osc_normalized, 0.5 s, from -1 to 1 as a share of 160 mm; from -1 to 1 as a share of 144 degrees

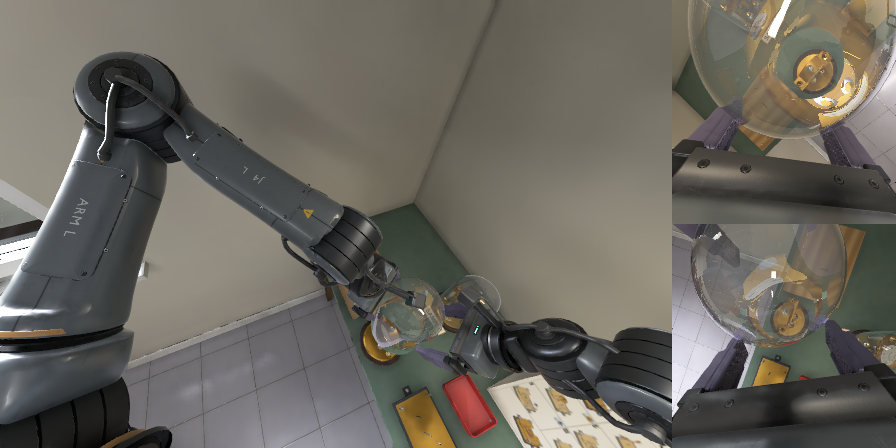R 416 -81 369, 5 48 -88, 99 -10 0, 94. L 426 49 359, 28 -23 -93, -95 7 -30, 94. Base. Camera 221 40 880, 49 32 -81, 55 -84 0

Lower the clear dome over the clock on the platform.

[-0.003, -0.003, -0.242, 0.002, 0.002, 0.000, -1.00, -0.001, 0.001, -0.232, 0.006, 0.001, -0.001, -1.00, 0.000, 0.000, 0.000]
